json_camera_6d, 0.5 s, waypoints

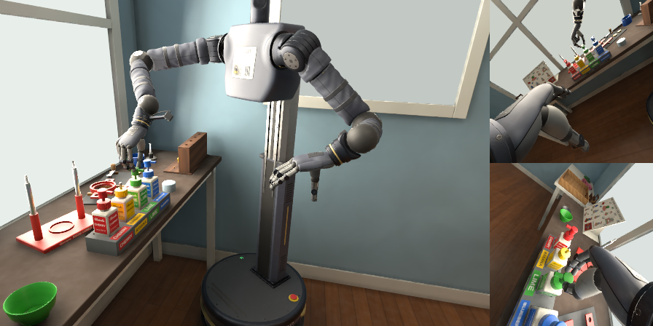R -379 11 1072, -4 94 33, -41 28 -87, 18, tips 15 29 125, 24 61 126, 6 63 126, -10 41 65, -22 39 59. L 133 74 847, -30 89 35, 95 32 -2, 96, tips 15 12 123, 21 -106 124, 4 -106 125, -13 -107 122, -28 -104 102. Base. Camera 1362, 4 -94 -33
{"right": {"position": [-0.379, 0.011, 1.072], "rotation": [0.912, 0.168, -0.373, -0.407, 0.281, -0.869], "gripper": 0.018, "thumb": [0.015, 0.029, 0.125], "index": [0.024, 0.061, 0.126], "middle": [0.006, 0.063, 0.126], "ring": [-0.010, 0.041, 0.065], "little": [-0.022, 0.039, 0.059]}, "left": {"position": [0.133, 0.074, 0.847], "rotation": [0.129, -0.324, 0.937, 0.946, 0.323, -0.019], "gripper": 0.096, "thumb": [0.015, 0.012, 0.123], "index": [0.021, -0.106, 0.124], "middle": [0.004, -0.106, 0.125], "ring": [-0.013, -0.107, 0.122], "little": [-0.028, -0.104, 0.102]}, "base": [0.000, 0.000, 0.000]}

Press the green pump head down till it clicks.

{"right": {"position": [-0.380, 0.020, 1.075], "rotation": [0.911, 0.170, -0.377, -0.411, 0.283, -0.866], "gripper": 0.001, "thumb": [0.019, 0.060, 0.112], "index": [0.021, 0.044, 0.120], "middle": [0.005, 0.047, 0.118], "ring": [-0.010, 0.041, 0.059], "little": [-0.021, 0.040, 0.055]}, "left": {"position": [0.133, 0.074, 0.847], "rotation": [0.129, -0.324, 0.937, 0.946, 0.323, -0.019], "gripper": 0.096, "thumb": [0.015, 0.012, 0.123], "index": [0.021, -0.106, 0.124], "middle": [0.004, -0.106, 0.125], "ring": [-0.013, -0.107, 0.122], "little": [-0.028, -0.104, 0.102]}, "base": [0.000, 0.000, 0.000]}
